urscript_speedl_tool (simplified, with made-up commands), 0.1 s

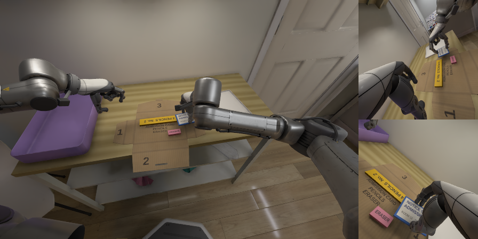R 36 465 439, 0 100 2, -26 -2 97, 47, tips 13 19 134, 26 80 135, 7 83 135, -11 46 60. L -260 403 430, 13 99 11, -74 17 -66, 31, tips 14 -18 123, 17 -83 124, 7 -47 80, -11 -44 71. Base. Head 7 48. Camera 528, 0 75 66, 100 0 0

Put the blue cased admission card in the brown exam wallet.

right: speedl(in_tool([0.223, -0.029, 0.001, 0.00, 0.00, 0.20]), a=5)
right: rq_move(175)
right: set_thumb([0.000, 0.000, 0.000])
right: set_index([0.000, 0.000, 0.000])
right: set_middle([0.000, 0.000, 0.000])
right: set_ring([0.000, 0.000, 0.000])
left: speedl(in_tool([0.000, 0.000, 0.000, 0.00, 0.00, 0.00]), a=5)
left: rq_move(178)
left: set_thumb([0.000, 0.000, 0.000])
left: set_index([0.000, 0.000, 0.000])
left: set_middle([0.000, 0.000, 0.000])
left: set_ring([0.000, 0.000, 0.000])
set_base([0.000, 0.000, 0.00])
set_head([0.00, 0.00])
